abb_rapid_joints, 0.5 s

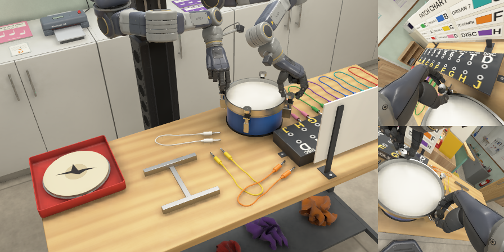R joints -12 102 -104 105 73 -101 137, 348 60 131, 1 0 -100, 93 -36 1, 18, tips 13 30 124, 25 63 125, 6 65 125, -10 43 56, -22 41 51. L joints 34 97 -100 95 61 -93 112, 538 212 134, 1 0 -100, -63 -78 -1, 30, tips 15 -24 124, 24 -70 126, 6 -69 125, -10 -40 66, -21 -39 59. Torso joints 596. Base. Camera 1361 -614 866, -71 37 -60, 50 86 -6
T_ROB_R: MoveAbsJ [-12.2,102.2,-103.6,105.2,72.7,-101.3,137.0], vmax, fine, tool0;
T_ROB_R: g_MoveTo 18.3;
T_ROB_R: Set_thumb [12.8,30.5,124.1];
T_ROB_R: Set_index [24.7,62.6,124.7];
T_ROB_R: Set_middle [6.0,64.9,125.4];
T_ROB_R: Set_ring [-9.7,42.8,55.5];
T_ROB_R: Set_little [-21.7,41.4,50.7];
T_ROB_L: MoveAbsJ [34.5,97.2,-99.7,94.6,61.2,-93.2,112.1], vmax, fine, tool0;
T_ROB_L: g_MoveTo 30.4;
T_ROB_L: Set_thumb [15.1,-24.3,124.3];
T_ROB_L: Set_index [23.5,-70.0,125.6];
T_ROB_L: Set_middle [6.5,-69.4,124.9];
T_ROB_L: Set_ring [-9.9,-40.4,65.7];
T_ROB_L: Set_little [-21.5,-39.4,59.2];
Set_torso [595.7];
Set_base [0.0,0.0,0.0];

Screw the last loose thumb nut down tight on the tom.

T_ROB_R: MoveAbsJ [-11.9,102.3,-103.5,105.2,72.8,-101.4,136.6], vmax, fine, tool0;
T_ROB_R: g_MoveTo 3.3;
T_ROB_R: Set_thumb [16.9,52.6,116.9];
T_ROB_R: Set_index [22.9,55.6,122.6];
T_ROB_R: Set_middle [5.3,53.4,121.0];
T_ROB_R: Set_ring [-9.9,42.2,55.9];
T_ROB_R: Set_little [-21.4,41.4,50.8];
T_ROB_L: MoveAbsJ [34.0,96.9,-99.5,93.7,61.9,-94.2,112.7], vmax, fine, tool0;
T_ROB_L: g_MoveTo 30.2;
T_ROB_L: Set_thumb [14.9,-24.1,124.3];
T_ROB_L: Set_index [23.5,-69.9,125.6];
T_ROB_L: Set_middle [6.5,-69.3,124.9];
T_ROB_L: Set_ring [-9.9,-40.6,65.7];
T_ROB_L: Set_little [-21.4,-39.6,59.3];
